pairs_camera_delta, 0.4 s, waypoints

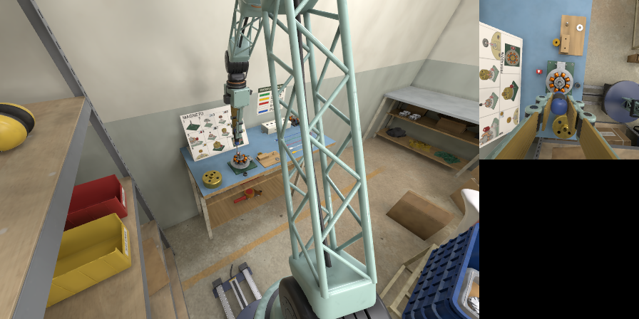R -15 -149 942, 0 77 64, 44 58 -69, 31. Base. Camera 745, 0 -77 -64

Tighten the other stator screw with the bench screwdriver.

position x=+0 y=+4 z=+4 rotation rx=+0.0 ry=-0.9 rz=-0.8 grip=-29 | base forward=+0 left=+0 turn_left=+0.0
